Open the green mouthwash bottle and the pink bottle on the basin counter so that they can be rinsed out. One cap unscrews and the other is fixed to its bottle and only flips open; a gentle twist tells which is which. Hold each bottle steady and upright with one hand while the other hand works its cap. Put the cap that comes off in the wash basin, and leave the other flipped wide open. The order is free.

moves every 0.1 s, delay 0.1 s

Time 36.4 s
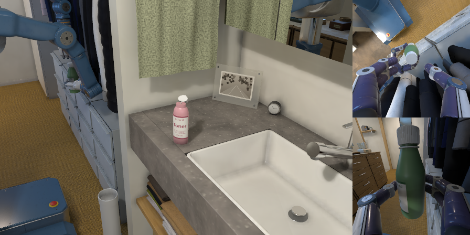C527 R362667685438508578578501562048t500467645i512532646m488532646e374587610 L359632688504600492519507598056t500537645i512464647m488464647e321502666

hold
L499499496
R498496498
L499500496
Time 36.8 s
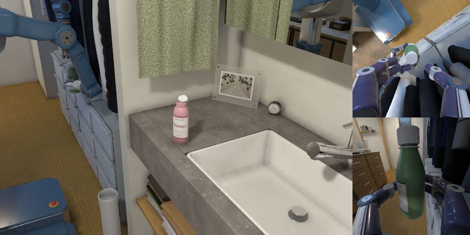C527 R362666684438508578578502562048t500467645i512532646m488532646e374587610 L360631688504600492519507598056t500537645i512464647m488464647e321502666

hold
hold
hold
L498508496
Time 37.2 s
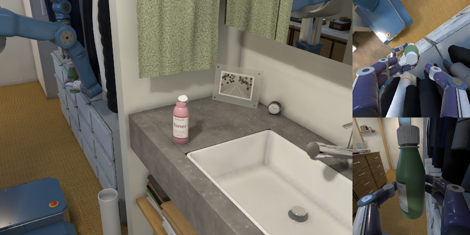C527 R362666684438508578578502562048t500467645i512532646m488532646e374587610 L360632688504600492519507598056t500537645i512464647m488464647e321502666

L498517496
L499521495t500495499i500504499m500504499
L500519495t500497500i500503500m500503500
L498517495t500493499i500505499m500505499
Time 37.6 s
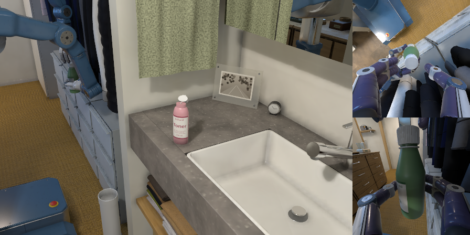C527 R362666684438509578578502562048t500467645i512532646m488532646e374587610 L360641687503600492519507598050t500534645i512467646m488467646e326507668

L498514495t500496500i500504500m500504500
L498508495t500496500i500505500m500505500
Lt500497501i500504501m500504501
L498500496t500496501i500504501m500504501
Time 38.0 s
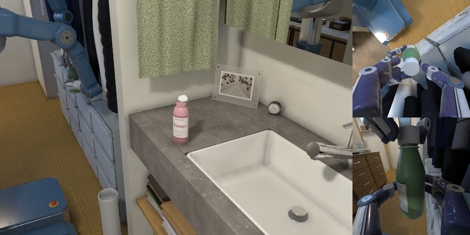C527 R362666684438508578578502562048t500467645i512532646m488532646e374587610 L360644687504600492519507598040t500529645i512472647m488472647e328510669

Lt500496500i500505500m500505500
Lt500495500i500506500m500506500
Lt500495500i500506500m500506500
Lt500495500i500505500m500505500
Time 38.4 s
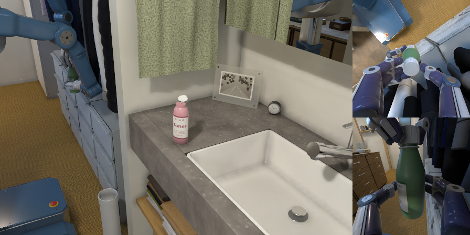C527 R362666684438508578578502562048t500467645i512532646m488532646e374587610 L360644687504600492519507598030t500524645i512477647m488477647e328510669

Lt500501500i500506500m500506500
Lt500501500i500506500m500501500
Lt500498499i500501499m500502499
Lt500485495i500507497m500509497
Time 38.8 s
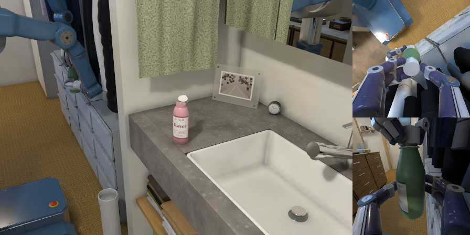C527 R362666684438508578578502562048t500467645i512532646m488532646e374587610 L360644687504600492519507598028t500525646i512481647m488479647e328510669

Lt500476491i500514494m500517494
Lt500477491i500516494m500518494
L498499495499499500500m500519493
L498499495499494500500
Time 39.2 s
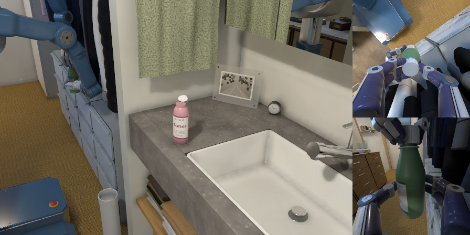C527 R362666684438508578578501562048t500467645i512532646m488532646e374587610 L360644687503600492518507598024t500521645i512482646m488479647e328510669

L498499496499488501500
L498499496499479502500
L498499496499470502500t500476490i500517493m500521492
L498499496499460502500t500474488i500518492m500524490
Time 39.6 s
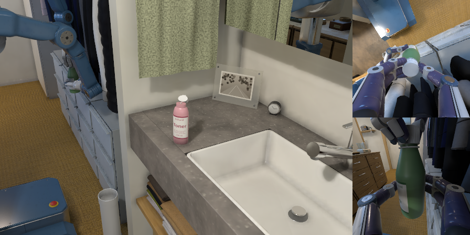C527 R362666684438508578578502562048t500468645i512532646m488532646e374587610 L360644687503600492489508599023t500521645i512483646m488479647e328510669

L499499496498451503500t500471486i500520491m500526489
L499499496498446504500
L498499496498447504500
L498499496498447504500
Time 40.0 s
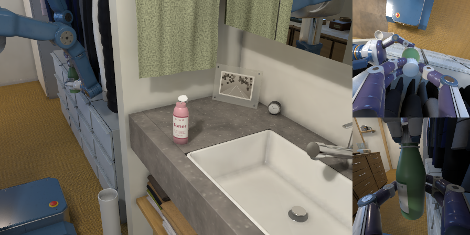C527 R362666685438508578578502562048t500468645i512533646m488532646e374587610 L360644687504600492424508565022t500521645i512484646m488479647e328510669

L498499496498448504500
L498499496498447504500
L498499496498447504500
L498499496498448504500
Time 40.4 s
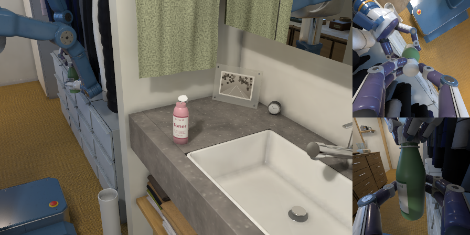C527 R362666684438509578578502562048t500468645i512532646m488532646e374587610 L360644687504600492400503493022t500521645i512484646m488479647e328510669

L498499496498448504500
L498499496498447504500
L498499496498447504500
L498499496498447504500
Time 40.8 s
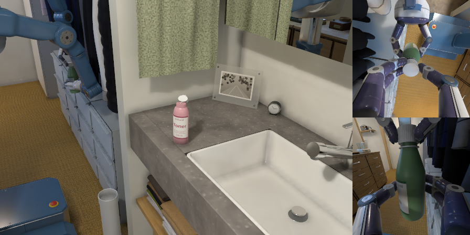C527 R362666684438509578578502562048t500468645i512532646m488532646e374587610 L360643687504600492433497425022t500521645i512484646m488479647e328510669

L498499496498447504500
L498499496498447504500
L497499495498447504500
L497499495498447504500
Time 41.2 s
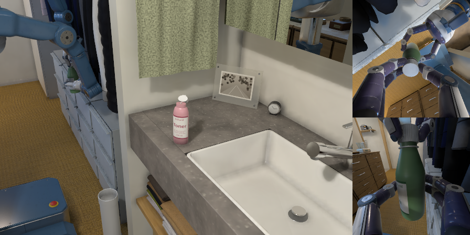C527 R362666684438509578578501562047t500468645i512532646m488532646e374587610 L360643687504600492505492400022t500521645i512484646m488479647e328510669

L497499496498447504500
L497499496498446504500
L497499496498448504500
L497499495498448504500
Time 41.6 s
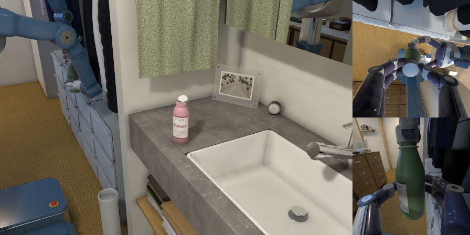C527 R361666684438509578578501562047t500467645i512532646m488532646e374587610 L360643687504600492573492433022t500521645i512484646m488479647e328510669

L497499495498447504500
L497499495498448504500
L497499495498448505500
L497499495498447505500
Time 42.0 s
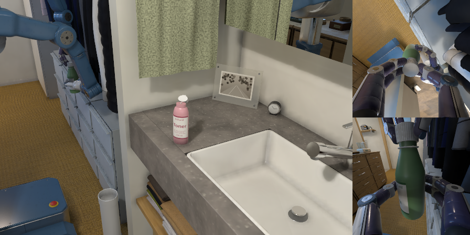C527 R362666684438508578578501562047t500467645i512532646m488532646e374587610 L360643687504600492600497504022t500521645i512484646m488479647e328510669

L497499496498449504500
L498499496498458503500
L498499496498472502500
L498498496499485501500
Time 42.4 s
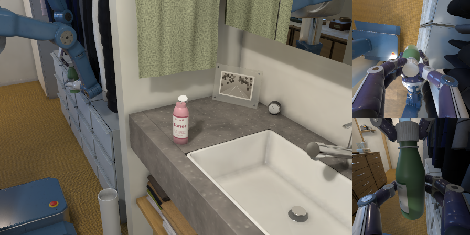C527 R362666684438508578578501562047t500467645i512532646m488532646e374587610 L360643687503600492580502560022t500521645i512484646m488479647e327510669

L498497496
L498496496
L498496496i500519492
L498497496
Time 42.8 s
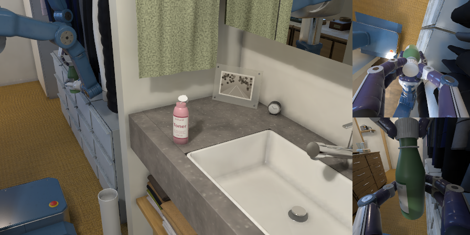C527 R362666684438508578578501562047t500468645i512532646m488532646e374587610 L360642687503600492577502563022t500521645i512484646m488479647e327509669

hold
hold
L498495496500501499500
L498491496500503499500
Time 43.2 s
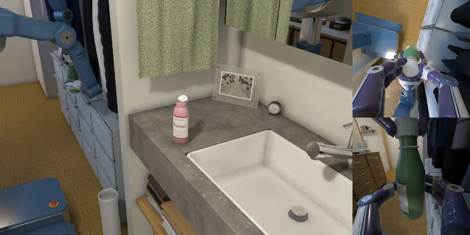C527 R362666684438508578578501562047t500468645i512532646m488532646e374587610 L360640687504600492578502563022t500521645i512484646m488479647e326508669

L498488497500504499500
R498497496 L497488497500504500500
R505497483500502501500 L498490498500503500500
R515496468500504500500 L499493497500502499500
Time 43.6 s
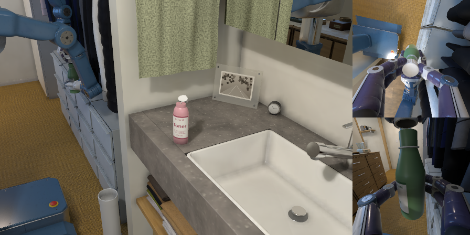C527 R363666682439508579579502561047t500468645i512532646m488532646e376586609 L359637688503600492581502559022t500521645i512484646m488479647e324505667

R523495454501506500500
R526494446501507500500
R527493442501508500500
R528492440501509500500 L498499497
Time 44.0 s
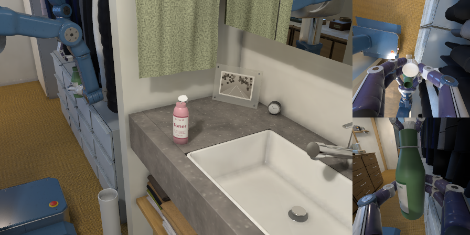C527 R375665661448508585585501552047t500468645i512532646m488532646e387580598 L360636688504600492581501558022t500521645i512484646m488479647e323504667

R526492440501510501500
R525492439501511501500
R523492439501511500500
R524492438501512500500
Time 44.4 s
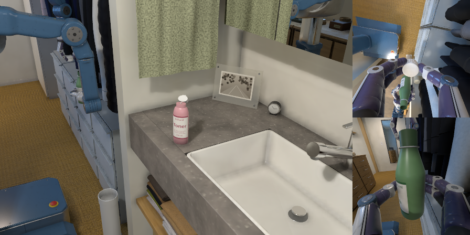C527 R389661633465506593594501535047t500468645i512532646m488532646e397577579 L359636688504600492581501558022t500521645i512484646m488479647e323504668

R523491438501512500500
R522491438500512500500
R523490439500513500500
R523489439501514500500
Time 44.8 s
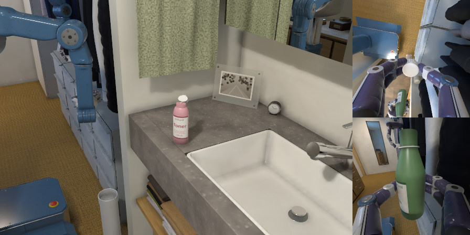C527 R399658611481506598598501519047t500468645i512532646m488532646e401573554 L359636688504600492581501558022t500521645i512484646m488479647e323504668

R524488439501516500500
R526487439501517500500 Li500519493m500527488
R527486441500517500500
R528486441500518500500
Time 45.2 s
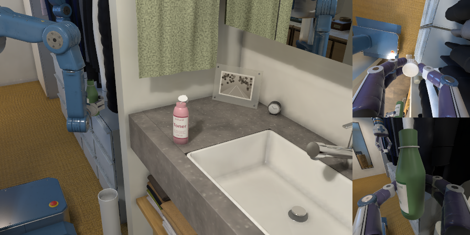C527 R412653587505505600600501495047t500468645i512532646m488532646e398570529 L359636688504600492581501558022t500521645i512483646m488479647e323504668

R528486443501518500500t500530490i500474492
R529486443501519499500
R531486444500519499500
R533486446500519500500
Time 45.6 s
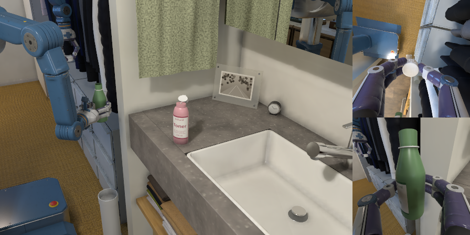C527 R426648564532504595595501468047t500467645i512532646m488532646e389566510 L359636688504600492581501558022t500521645i512483646m488479647e323504668

R537487450501518500500
R542486456501516499500
R550485467500514499500
R557483480500512499500
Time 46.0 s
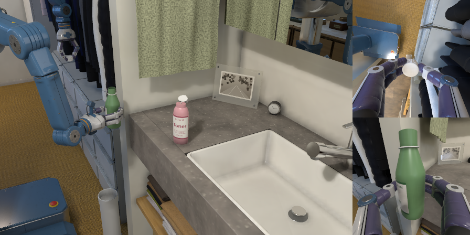C527 R445644545552503585585501448047t500467645i512532646m488532646e385566505 L359636688504600492581501558022t500521645i512483646m488479647e323504667

R558481499501508499500
R555481515
R546487524
R533495525
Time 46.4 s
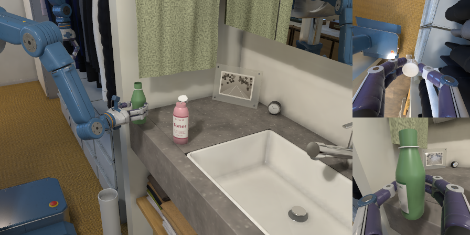C527 R471638550558502582582501442047t500467645i512532646m488532646e393568517 L360636688504600492581501558022t500521645i512483646m488479647e323504667

R516506517
R504513508
R497513503
R496509502t500523493i500480494m500481495
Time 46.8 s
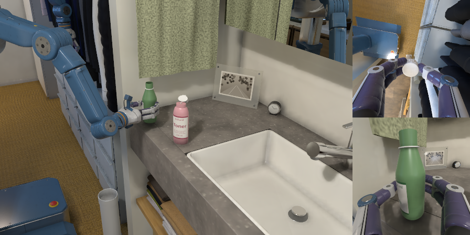C527 R474643553558501581581501442048t500467645i512532646m488532646e395575525 L359636688504600493581501558022t500521645i512483646m488479647e323504667

R496504501t500508499i500493499m500493499
Rt500499500i500501500m500501500
R497498500500500500500t500497500i500503500m500503500
Rt500496500i500505500m500505500
